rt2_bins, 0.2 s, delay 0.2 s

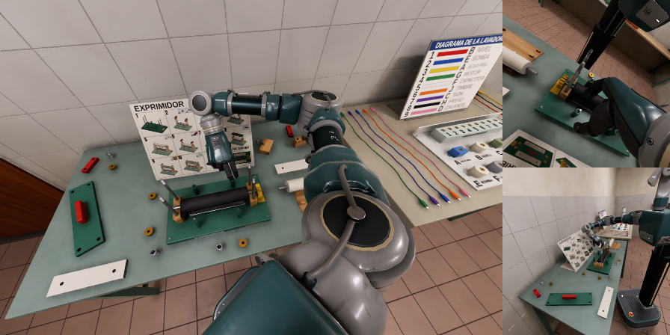R 409 -247 131, -7 -12 -99, -87 48 0, 60, tips 15 9 125, 24 85 126, 7 84 126, -10 41 60, -21 40 55. Base. Head -44 53. Camera 107 -55 603, 43 -41 -80, -69 -72 0

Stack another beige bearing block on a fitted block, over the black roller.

0 117 84 123 119 133 131 90 128 128 128 128 128 128 128 128 128 128 128 129 128 128 129 128 128 128 128 128
